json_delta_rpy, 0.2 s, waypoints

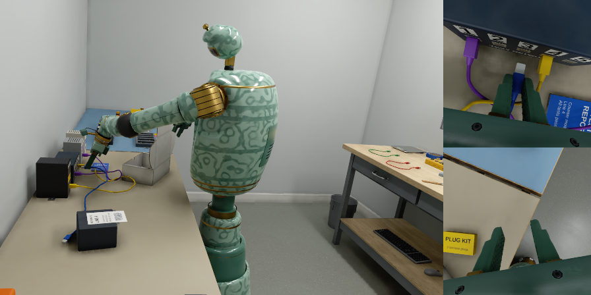R 401 -391 133, 40 -18 -90, -42 -91 -1, 37. L 606 86 55, 35 20 -91, 49 -87 0, 14. Base. Camera -333 1438 627, 24 -93 -26, -95 -28 11

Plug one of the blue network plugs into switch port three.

{"right": {"position": {"x": 0.1, "y": 0.3, "z": 0.1}}, "left": {"position": {"x": 13.4, "y": 6.2, "z": -5.2}, "rotation": {"roll": -0.1, "pitch": -0.3, "yaw": -0.1}, "grip": 0.00}, "base": {"forward": -0.1, "left": 0.0, "turn_left": 0.0}}
